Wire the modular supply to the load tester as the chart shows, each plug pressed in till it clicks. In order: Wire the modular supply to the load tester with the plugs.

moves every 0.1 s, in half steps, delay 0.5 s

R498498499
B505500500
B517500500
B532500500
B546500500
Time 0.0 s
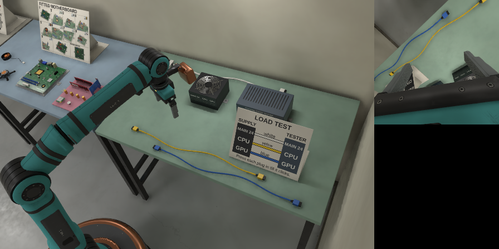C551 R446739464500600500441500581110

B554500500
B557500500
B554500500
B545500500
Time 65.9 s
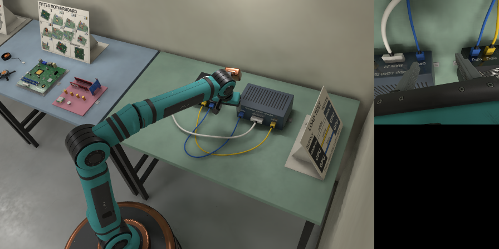C551 R501783497509596526404501529076

R368488604502462502500
R369486603504464502500
R374486599504466502500
R385492588504468502500
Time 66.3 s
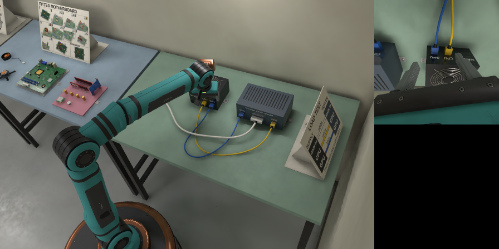C551 R478780512504596529400501510076

R402500574502474502500
R429510554502480502500
R453518536
R475514519502492500500
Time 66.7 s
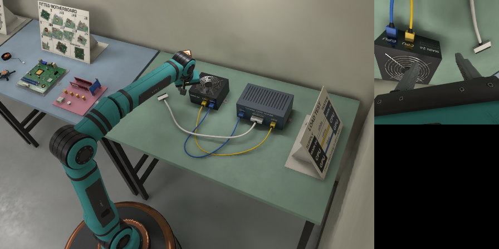C551 R457779529498596530401501490076

hold
R496500501502498500500
hold
hold
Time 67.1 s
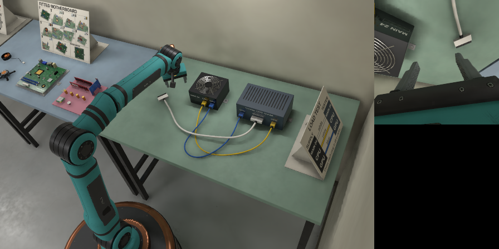C551 R444780539493595529403500477076

hold
hold
R501498496
hold
hold
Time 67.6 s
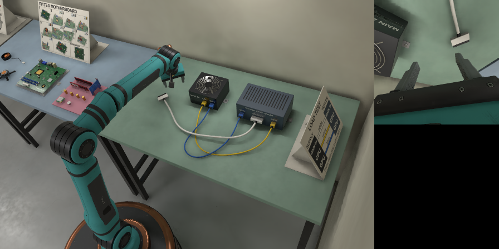C551 R443781540493595530403500475076

R499496496
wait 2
R482504498500494500500
R462512497500488500500
R435528498500482500500
R420544496500478500500
R419564498500476500500
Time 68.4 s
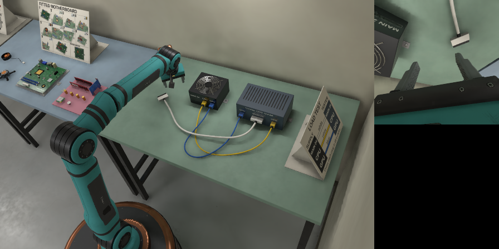C551 R443781540493595530403500475076

R430580500500480500500
R449588500500484500500
R465586501
R480570500
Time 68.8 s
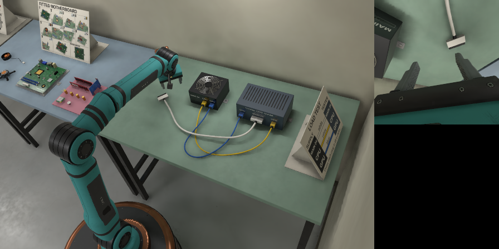C551 R436784540491595529405500469076

R491550500
R496528498
hold
hold
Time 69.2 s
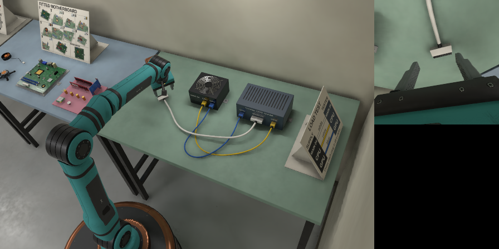C551 R425797540488595528409501459076

R499498497502500501486
hold
hold
hold
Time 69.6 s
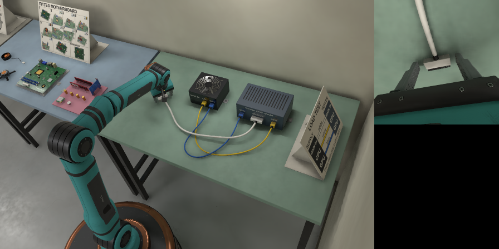C551 R424806541487595528409500458076

R499496497500498500460
R499496497500498500460
R501496498500500500490
R501498498500500500490
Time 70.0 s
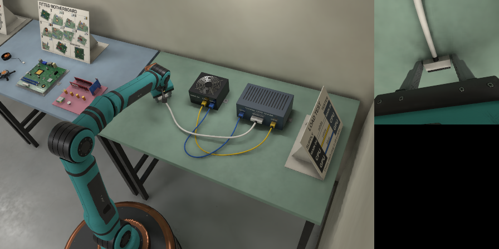C551 R424806541487595528409500458062

R501498498500500500490
hold
hold
hold
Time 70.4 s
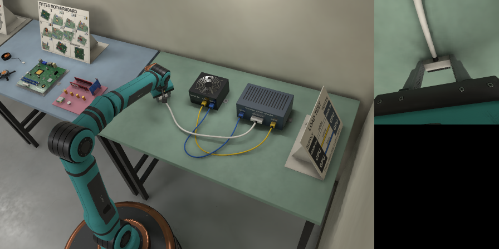C551 R424806541487595528410500457053

hold
R499482497
R500464496500502500500
R507440490500508500500
R519424483500518500500
R539416467500536500500
R557418453500552500500
R573430440500564500500
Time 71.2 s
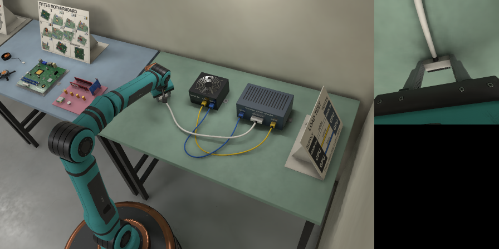C551 R424804541487595528410500457053

R586450431501568498500
R593474427500566498500
R595494426500564498500
R593512429500562498500
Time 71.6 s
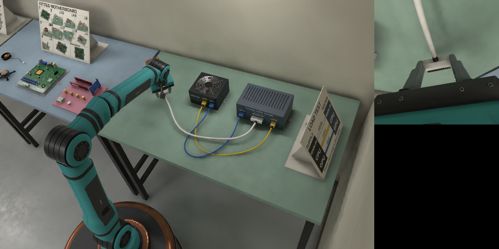C551 R429792537491595530404500473053

R592526435500562498500
R584538450500556498500
R574544467499546498500
R554544484497532499500
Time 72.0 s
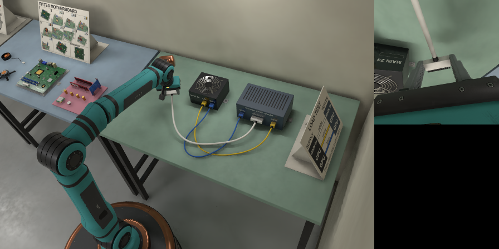C551 R443786526502595531400499510053

R536538497
R519524502499508498500
hold
hold
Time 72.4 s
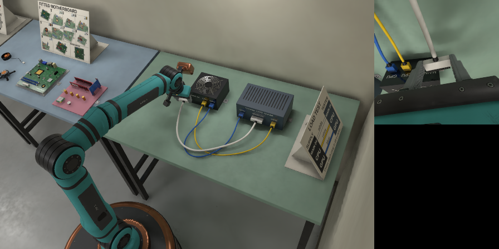C551 R457791517512595529409499540053

hold
hold
R503502505
R506504511
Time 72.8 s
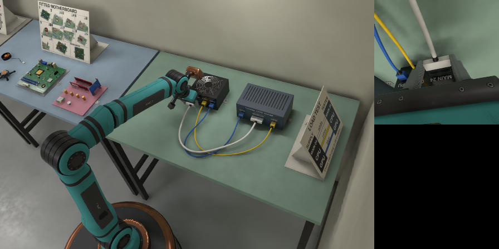C551 R462797517515595527412500548053

R510504515
R510500515
R509498516
R509498516
R509498516
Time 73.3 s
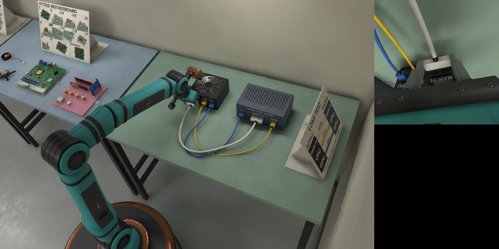C551 R462797518515595527412500548053

R510498518
R511498519
R512498518
R511498517
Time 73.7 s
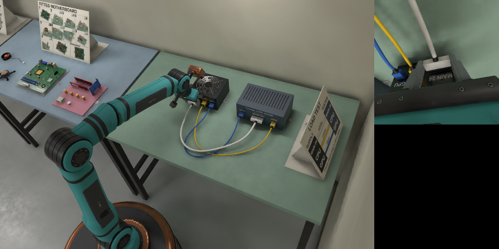C551 R464798521515595527412500548053

hold
R508498511504500498500
hold
hold
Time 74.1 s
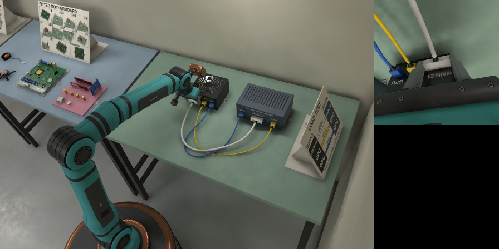C551 R465798523514595526412500548053

R504500503
R500500496
R498498492
R497498490
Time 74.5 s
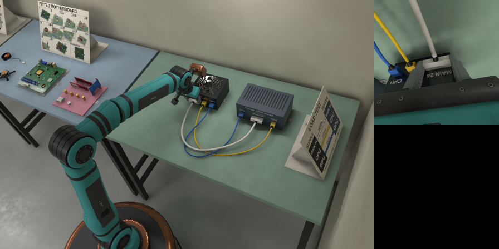C551 R465797523514596525412500548053

hold
hold
R498498492498500501510
R498498492498500501507
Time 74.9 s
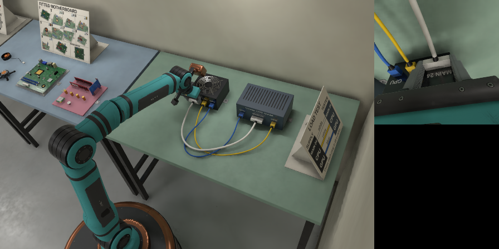C551 R465798523515595527412500548053

hold
hold
hold
hold
